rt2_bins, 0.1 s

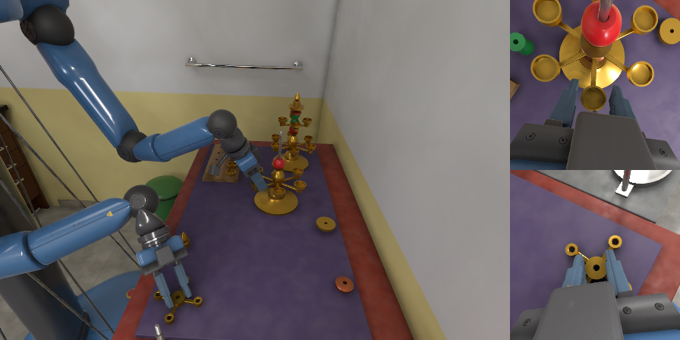R 355 -298 32, 27 -61 -74, -92 -40 0, 31. L 598 -18 118, 46 8 -88, 16 -99 -1, 46. Base. Camera 430 -691 596, 19 82 -54, 98 -21 2

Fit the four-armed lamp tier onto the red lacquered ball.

0 128 128 133 128 128 128 254 126 128 131 128 128 128 129 128 128 128
